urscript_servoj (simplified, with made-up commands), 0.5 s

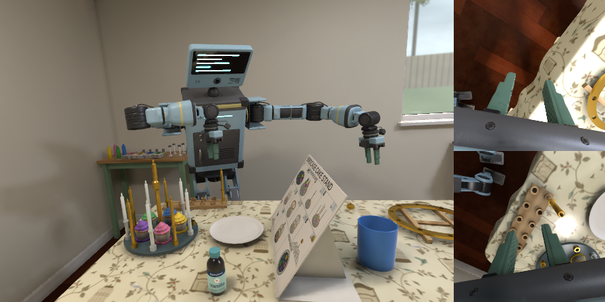R joints 119 25 -88 125 -84 91 -17, 342 -56 237, -1 1 -100, 89 45 0, 34. L joints 105 79 -89 62 88 -77 -107, 448 709 152, 8 9 -99, 100 -1 8, 40. Torso joints 434. Base. Camera 1435 -188 470, -97 17 -19, 19 98 -6
right: servoj([2.0684, 0.4353, -1.5321, 2.1788, -1.4574, 1.5804, -0.2971])
right: rq_move(175)
left: servoj([1.8408, 1.3752, -1.5562, 1.0826, 1.5430, -1.3477, -1.8631])
left: rq_move(163)
set_torso([0.434])
set_base([0.000, 0.000, 0.0000])

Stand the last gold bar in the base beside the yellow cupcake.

right: servoj([2.0687, 0.4371, -1.5317, 2.1820, -1.4572, 1.5805, -0.2956])
right: rq_move(174)
left: servoj([1.8418, 1.3795, -1.5558, 1.0908, 1.5415, -1.3473, -1.8591])
set_base([0.031, 0.064, -0.1177])
